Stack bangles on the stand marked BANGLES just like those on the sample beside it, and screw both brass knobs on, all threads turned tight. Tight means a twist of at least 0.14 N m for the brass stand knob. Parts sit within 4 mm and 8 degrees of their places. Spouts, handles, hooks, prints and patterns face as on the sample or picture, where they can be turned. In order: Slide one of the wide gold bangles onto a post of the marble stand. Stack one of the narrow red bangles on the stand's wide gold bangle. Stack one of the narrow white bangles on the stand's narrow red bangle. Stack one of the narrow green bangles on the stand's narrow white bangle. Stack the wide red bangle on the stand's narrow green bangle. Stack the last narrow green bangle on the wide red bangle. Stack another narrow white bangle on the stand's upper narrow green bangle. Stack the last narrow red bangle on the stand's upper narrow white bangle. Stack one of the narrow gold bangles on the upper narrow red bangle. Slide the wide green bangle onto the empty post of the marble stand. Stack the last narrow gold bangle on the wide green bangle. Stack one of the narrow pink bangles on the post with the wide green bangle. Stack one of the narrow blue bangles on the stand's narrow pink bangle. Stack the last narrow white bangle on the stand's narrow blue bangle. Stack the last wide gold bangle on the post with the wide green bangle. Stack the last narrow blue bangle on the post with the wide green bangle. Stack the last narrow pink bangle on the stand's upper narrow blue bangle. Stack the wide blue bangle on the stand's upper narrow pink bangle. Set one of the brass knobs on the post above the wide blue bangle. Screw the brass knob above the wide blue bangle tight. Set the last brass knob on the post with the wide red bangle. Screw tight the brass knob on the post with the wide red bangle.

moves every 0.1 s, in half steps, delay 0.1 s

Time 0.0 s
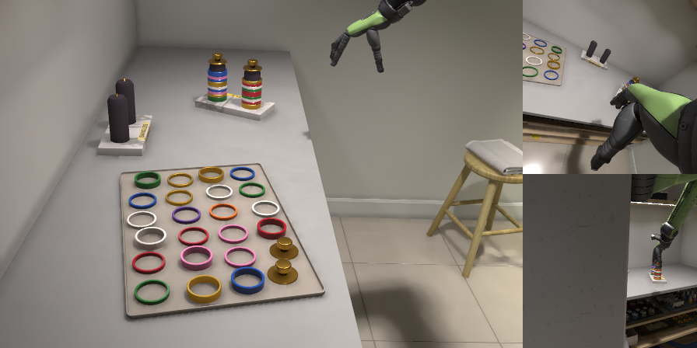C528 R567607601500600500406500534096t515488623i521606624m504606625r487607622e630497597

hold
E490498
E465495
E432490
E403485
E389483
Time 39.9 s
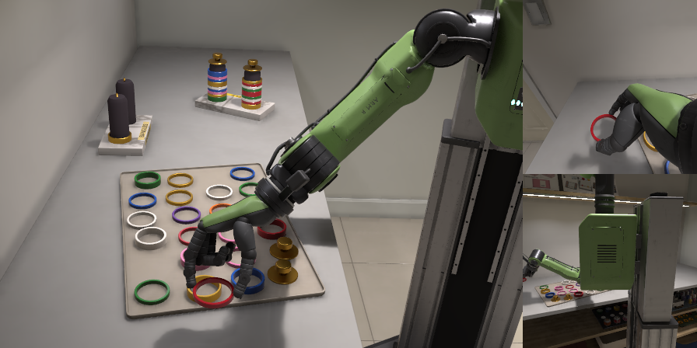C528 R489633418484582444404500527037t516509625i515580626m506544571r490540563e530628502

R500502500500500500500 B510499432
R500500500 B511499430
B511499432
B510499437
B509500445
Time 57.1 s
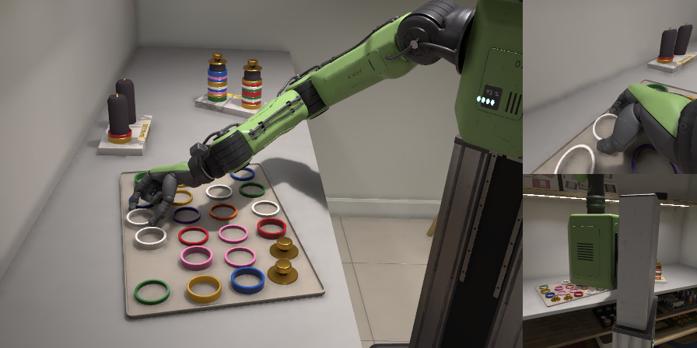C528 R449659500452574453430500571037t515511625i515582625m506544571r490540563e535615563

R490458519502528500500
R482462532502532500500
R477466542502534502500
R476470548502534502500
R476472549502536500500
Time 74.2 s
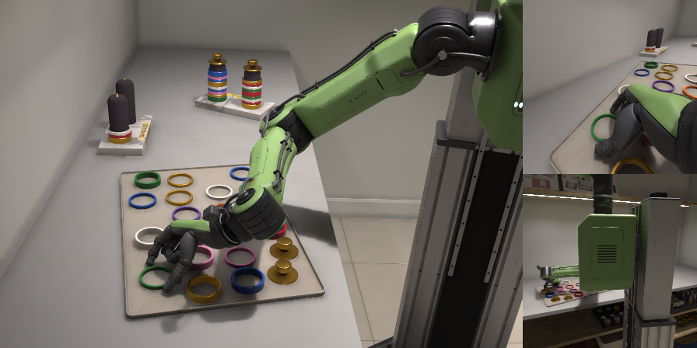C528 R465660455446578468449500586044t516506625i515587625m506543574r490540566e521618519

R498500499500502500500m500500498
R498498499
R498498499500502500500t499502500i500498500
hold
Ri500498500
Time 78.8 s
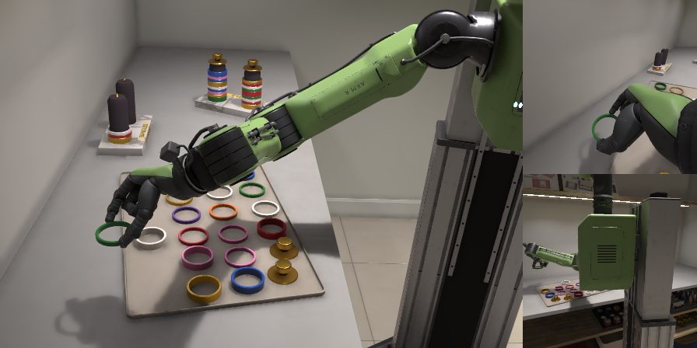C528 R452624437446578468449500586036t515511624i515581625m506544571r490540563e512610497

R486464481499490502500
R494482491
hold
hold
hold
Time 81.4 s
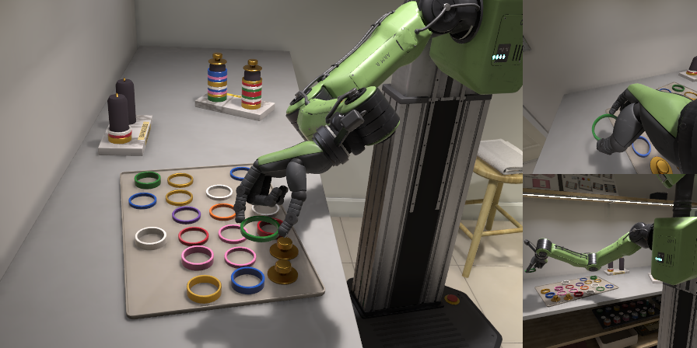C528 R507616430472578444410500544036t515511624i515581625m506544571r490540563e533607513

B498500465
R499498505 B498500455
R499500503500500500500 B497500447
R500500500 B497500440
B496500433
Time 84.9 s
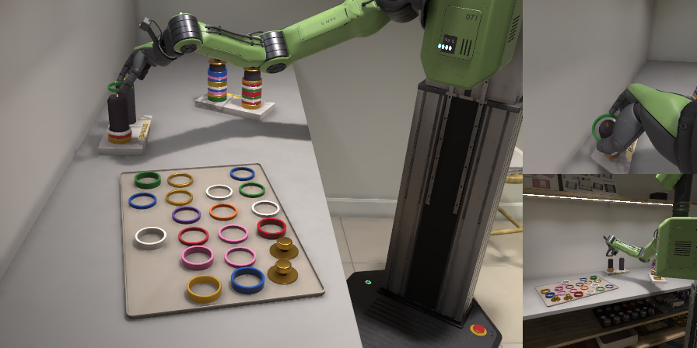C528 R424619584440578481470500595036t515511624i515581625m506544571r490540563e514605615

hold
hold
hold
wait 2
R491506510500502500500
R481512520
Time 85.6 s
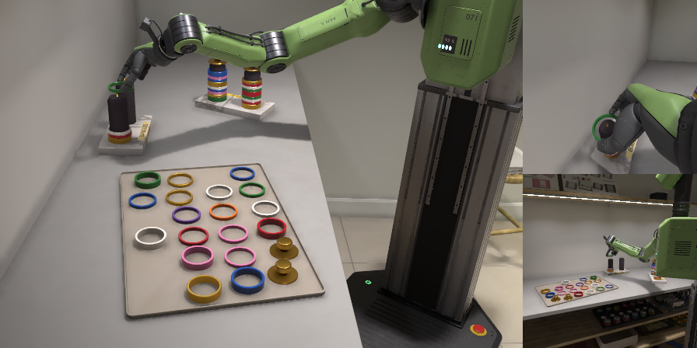C528 R424619584440578481470500595036t514512624i515581625m506544571r490540563e514605615

R483520521500502500500
R489526514
R495528505
R500524502500498500500
R502520500500498502500
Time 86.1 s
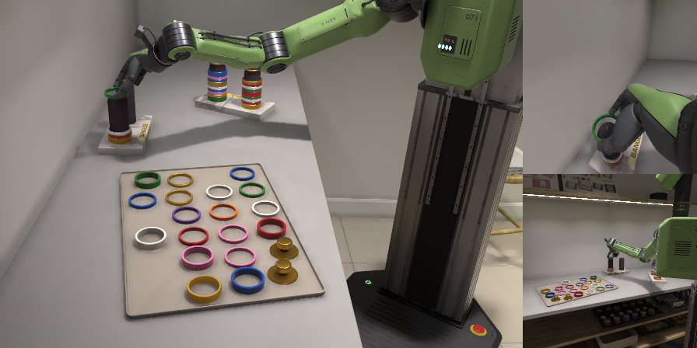C528 R420625588440578482471500596036t514512624i515581625m506544571r490540563e515606615

R502520500499498504500
R502524499498496510500
R504530501495494511500t501502500
R501540502496492509500
R500548502499490506500
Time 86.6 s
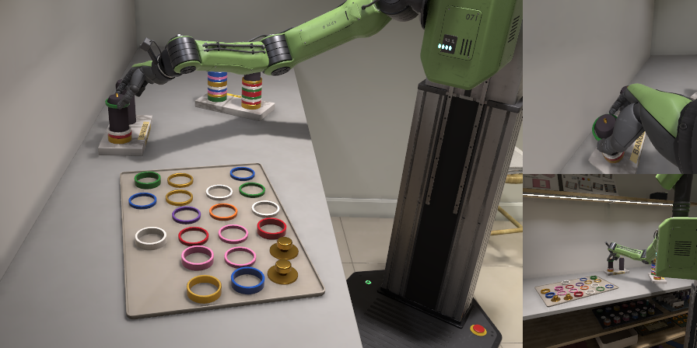C528 R420632588436574479468500595036t515512624i515581625m506544571r490540563e517608620

R500554500500488502500
R500554500500488500500
R500544500500490500500
R500532500500492500500
R500516500
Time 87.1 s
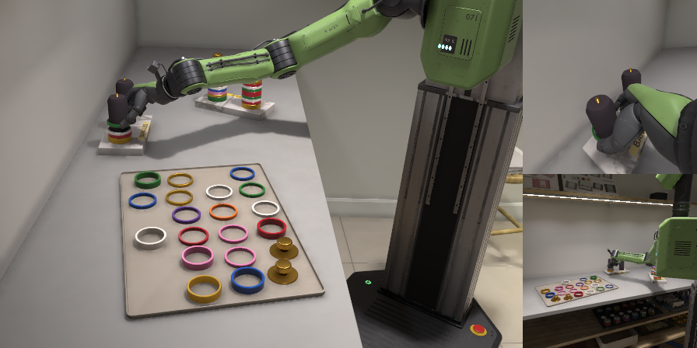C528 R420645588437572471459500591036t515511625i515581625m506544571r490540563e521612623

R500504500500498500500
hold
hold
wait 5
Rt500501500i500499500
Rt501500500i500500501
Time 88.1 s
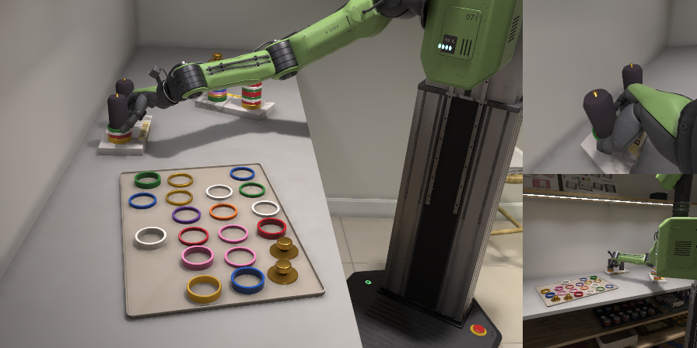C528 R420648588437572470457500590036t515511625i515581625m506544571r490540563e521613624

Rt500498500i500502500
Rt500497500i500503500
Rt500496500i500504499
Rt500496500i500505500m500500501r500500501
Rm500500502r500500502
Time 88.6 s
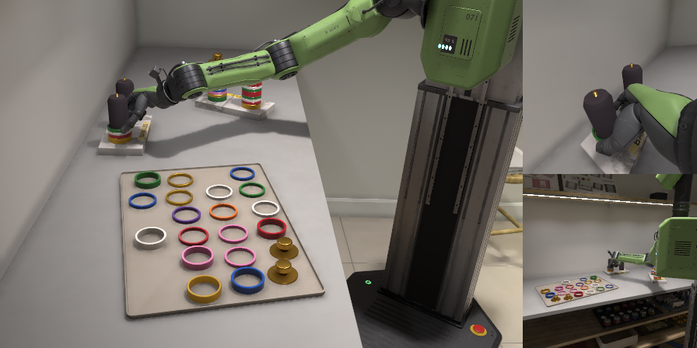C528 R420648588437572470457500590042t516508625i515585625m506544571r490540563e521613624

Ri500502500m500500503r500500503
hold
hold
R509490504500506500500t499502500i500498500
R521480509500512500500m500500499r500500499
R530472511500518500500i500498500m500500499r501500500
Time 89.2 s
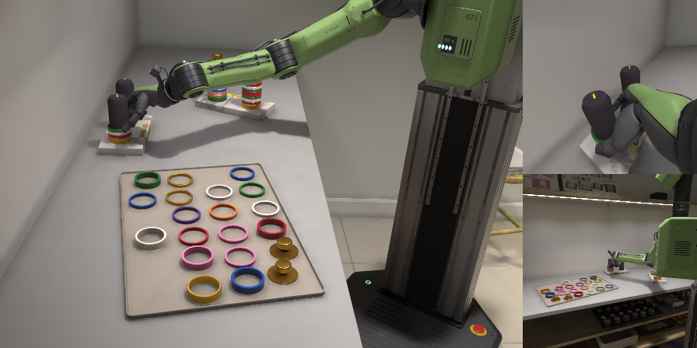C528 R422646589436572472460500591044t515507625i515587625m506543574r490540566e521612624

R534468512500522500500t500499500i500501500m500500501r500500501
R537466507505518497500m500500501r500500501
R542468495510510492500
R554474470512498484500
R565482443511488480500
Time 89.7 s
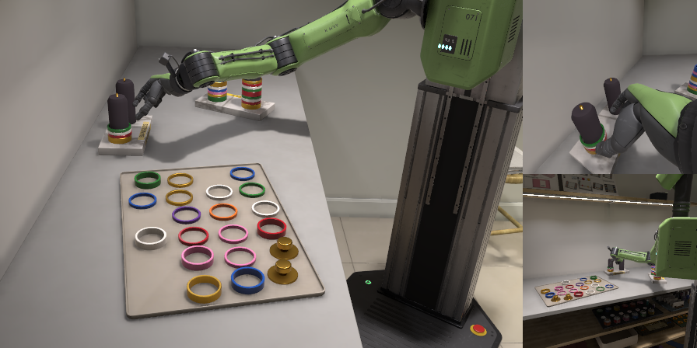C528 R432638590436575485472496596044t515506625i515587626m506543574r490540566e521611626

R568490428509480479500
R566498421505474479500
R561504416503472480500
R559506415500470482500
R559504415500468484500
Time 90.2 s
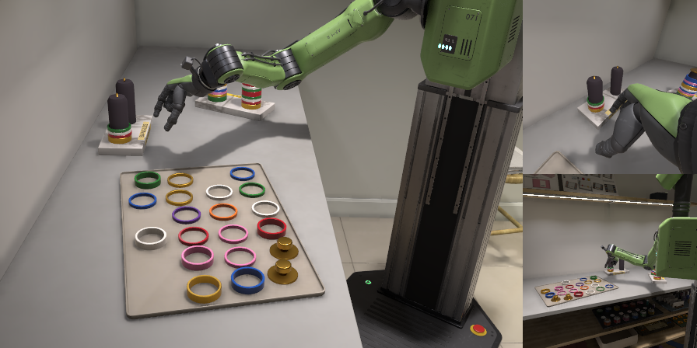C528 R451637570456587478452498588044t515506625i515587626m506543574r490540566e523617618

R561506416500468484500
R561506416498468483500
R561506416498468483500
R563504416497468485500
R564504419497468485500
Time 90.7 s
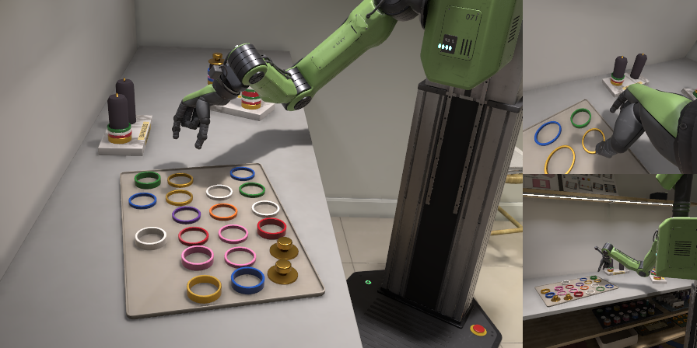C528 R468638547478592466428508569044t515506625i515587626m506543574r490540566e529626605

R562504420498468483500
R564504420498468483500
R565504423497466485500
R565502425497466487500
R566502429496466489500
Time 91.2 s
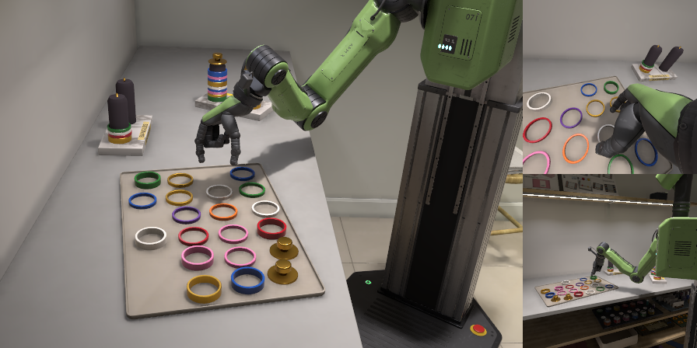C528 R485639527501592462413520546044t515506625i515587626m506543574r490540566e537632588

R565502431496466491500
R564506437493466496500
R561510442489466502500
R556512456486470507500
R549514466483474512500
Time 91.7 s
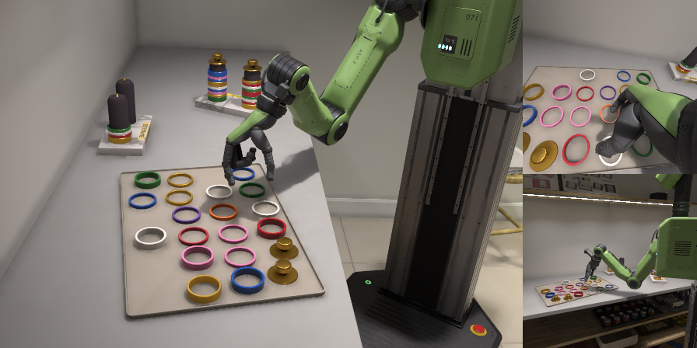C528 R504641508519590460404525511044t515506625i515587626m506543574r490540566e548636576

R540518479479476518500
R534520487479478520500
R528520494479482520500
R521520499481486520500
R512520501486490517500
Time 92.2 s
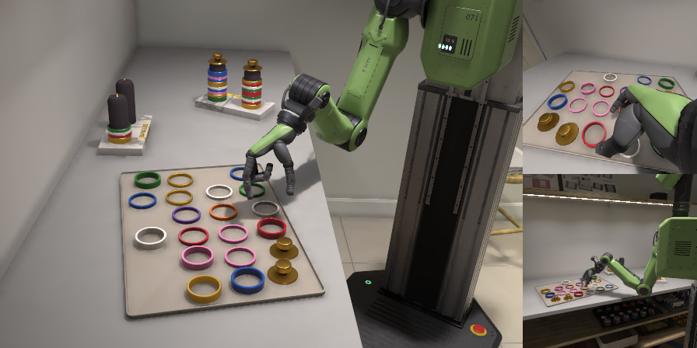C528 R513645504514585449401510490044t515506625i515587626m506543574r490540566e562644584

R508516502491494512500
hold
hold
R500500500500500500500
hold
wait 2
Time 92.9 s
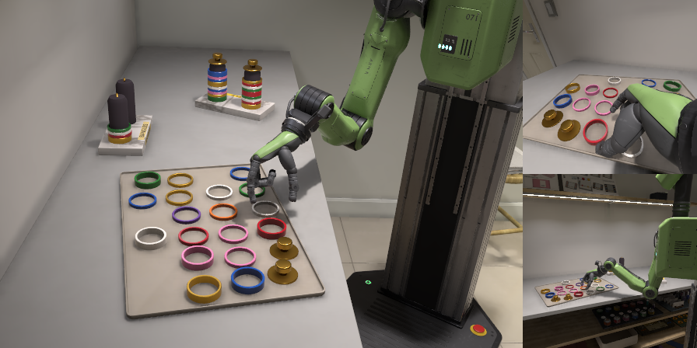C528 R515648504510582443401500484044t515506625i515587626m506543574r490540566e567647592

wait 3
R499506485496500499500
R498514473492500498500
R498522467490500500500
R497526469488500499500
R499528479488502499500
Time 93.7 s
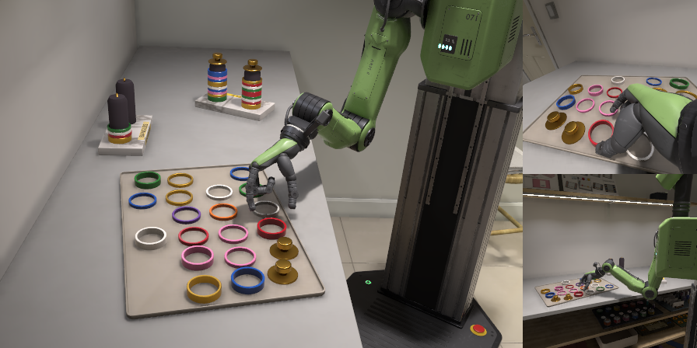C528 R514651499510579439401500483044t515506625i515587626m506543574r490540566e569647590

R500526490490504498500
R500524498494502499500
R500522500
R500522500
R500518500
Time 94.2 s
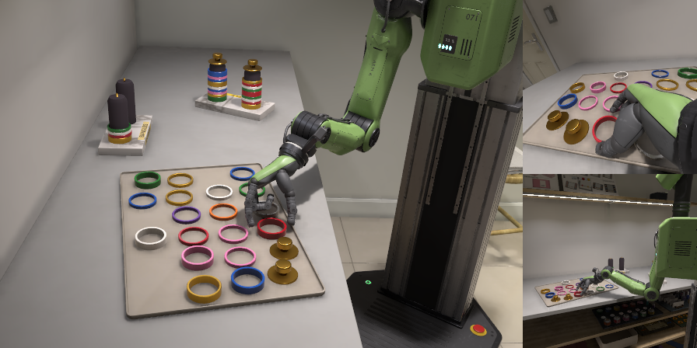C528 R514658496510574433401500485044t515506625i515587626m506543574r490540566e572648591

R500512500
hold
hold
R500500500t499502500i500496500
Rt499503500
R500498500i500495500
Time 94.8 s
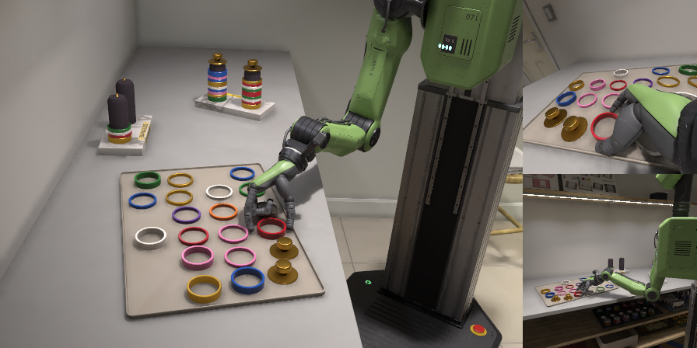C528 R514660496510574433401500485042t516508625i515587626m506543574r490540566e572648591

Rt499503500i500495500
Rt499503500i500495500
Rt499500500i500499500
Rt500503500i500497500m500500498r500500498
Rm500500497r500500497
Rt500504500i500496500m500500497r500500497
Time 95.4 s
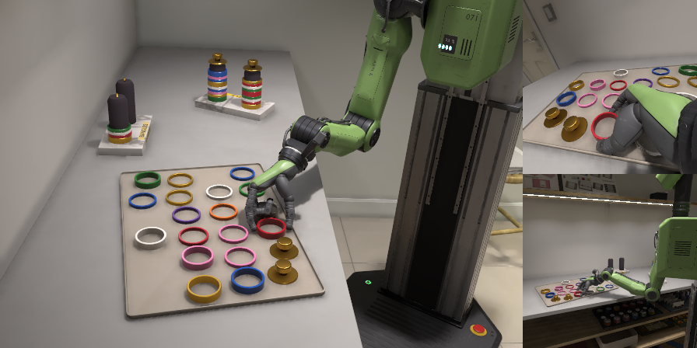C528 R514660496510574433401500485037t515510625i515582626m506544573r490540565e572648591

Rm500500497r500500497
Rm500500497r500501498
Rt500504500r500501498
R500498500
R500482500
R500464500
R493458496508504494500
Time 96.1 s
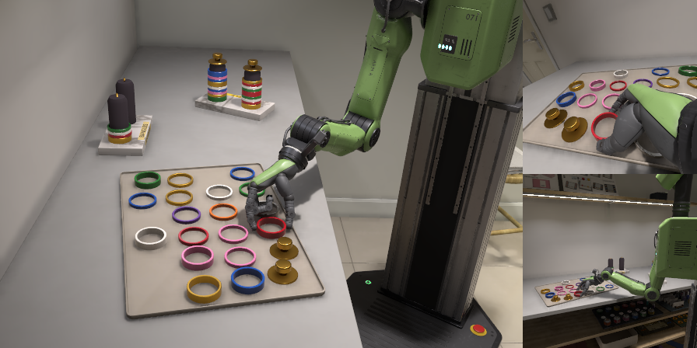C528 R514658496510574433401500485037t515511625i515581626m506544569r490541561e572648591

R483458494513508487500
R470452495518512484500
R456448502521516482500
R441442515520522486500
R432442529515526489500
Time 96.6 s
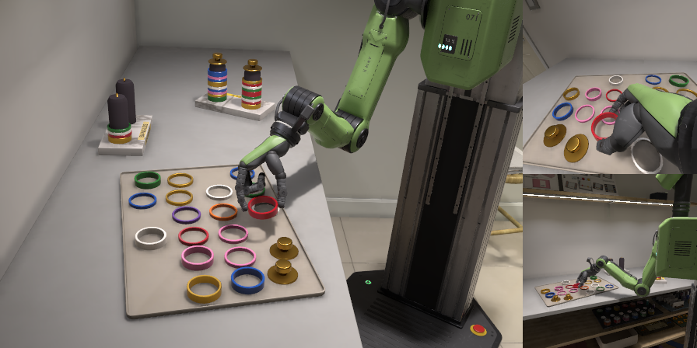C528 R508646496514580442401513494037t515511625i515581626m506544569r490541561e560643579

R426448544509530496500
R426458554501530502500
R426466563498530508500
R429470568495530511500
R432472572495530513500
